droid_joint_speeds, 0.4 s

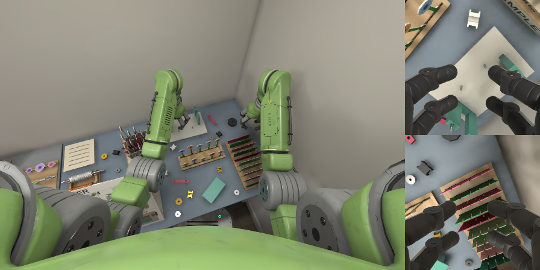R joints 3 -26 87 50 129 137 -138, 483 -215 222, 5 1 -100, -11 -99 -2, 30, tips 18 -23 146, 18 23 146, -18 23 146, -18 -23 146. L joints -11 2 42 69 116 151 9, 519 118 179, 0 2 -100, 49 87 2, 31, tips 19 23 147, 18 -24 146, -18 -23 147, -18 23 146. Torso joints 798. Base. Head 0 62. Camera 98 -1 846, 47 0 -88, 0 -100 0

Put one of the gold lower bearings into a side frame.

[0.00, 0.01, 0.00, 0.00, 0.00, 0.00, 0.00, 0.76, 0.000, 0.000, 0.000, 0.000, 0.000, 0.000, 0.000, 0.000, 0.000, 0.000, 0.000, 0.000, -0.51, -0.67, 0.74, -0.10, -0.11, 0.14, -1.42, 0.75, 0.000, 0.000, 0.000, 0.000, 0.000, 0.000, 0.000, 0.000, 0.000, 0.000, 0.000, 0.000, 0.000, 0.000, 0.000, 0.000, 0.00, 0.00]
